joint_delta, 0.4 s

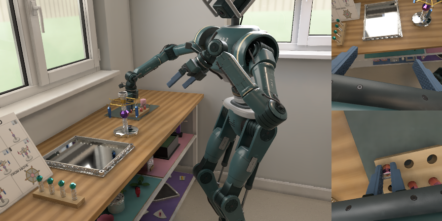R joints 55 67 -79 79 -107 63 60, 461 -480 46, 9 -9 -99, -69 -72 0, 15. L joints 28 52 -3 144 -109 91 -1, 388 194 356, 59 -43 -68, -76 -60 -27, 110. Torso joints 434. Base. Camera 792 1293 660, -29 -90 -33, -95 31 -3

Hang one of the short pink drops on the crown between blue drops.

R524521513537494534514485
